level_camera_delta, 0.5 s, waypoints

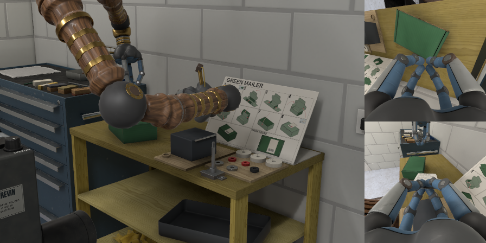R 5 391 1629, -45 27 85, 73 67 17, 2, tips 0 -11 179, 11 0 178, 0 11 178, -10 0 179. L -218 398 1974, 15 93 -34, -99 16 -1, 11, tips 0 17 176, 16 0 176, 0 -15 176, -15 0 176. Base. Camera 573, 0 27 96, 100 0 0

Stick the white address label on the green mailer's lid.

R470502530503515501498t500512493i483500489m498485491r517498489 L501500500500500500505t500504503i504500504m500495504r495500504 B500500500
